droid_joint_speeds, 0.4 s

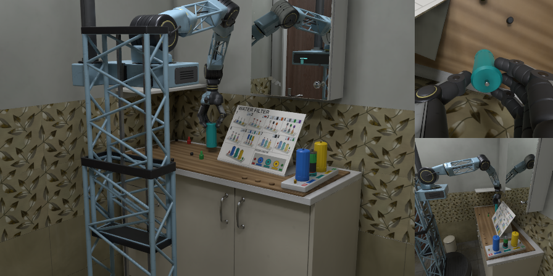R joints 1 75 34 72 -46 48 -56, 827 251 1025, -1 1 -100, -18 98 1, 49, tips 0 -33 175, 30 26 177, 0 40 179, -30 25 177. Torso joints 854. Base. Camera -1356 -1179 1493, 81 54 -20, 56 -83 0

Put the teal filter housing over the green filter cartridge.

[0.28, -0.39, 0.01, 0.72, -0.04, -0.21, 0.13, 0.77, 0.000, 0.000, 0.000, 0.000, 0.000, 0.000, 0.000, 0.000, 0.000, 0.000, 0.000, 0.000, -0.001, 0.000, 0.000, 0.000]
